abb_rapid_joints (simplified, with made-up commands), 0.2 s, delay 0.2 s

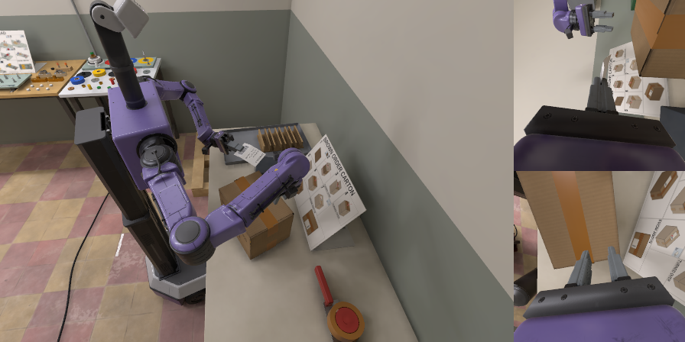R joints 98 92 89 113 67 114 -111, 408 -400 261, -2 21 -98, 99 11 0, 32. L joints 60 39 79 127 -76 40 7, 380 -103 261, 46 -88 15, 24 -4 -97, 0. Torso joints 808. Base. Camera 102 -857 961, 30 63 -72, 91 -42 1
T_ROB_R: MoveAbsJ [97.8,91.5,89.1,112.6,66.6,114.0,-111.5], v10, fine, tool0;
T_ROB_R: g_MoveTo 32.3;
T_ROB_L: MoveAbsJ [60.3,39.5,78.9,127.1,-75.8,40.3,7.0], v10, fine, tool0;
T_ROB_L: g_MoveTo 0.3;
Set_torso [808.2];
Set_base [0.0,0.0,0.0];

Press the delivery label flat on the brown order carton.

T_ROB_R: MoveAbsJ [97.8,91.5,89.2,112.6,66.6,114.0,-111.5], v10, fine, tool0;
T_ROB_L: MoveAbsJ [76.6,18.1,77.5,108.9,-53.9,20.5,19.3], v500, fine, tool0;
T_ROB_L: g_MoveTo 0.0;
Set_base [-0.1,0.0,0.0];
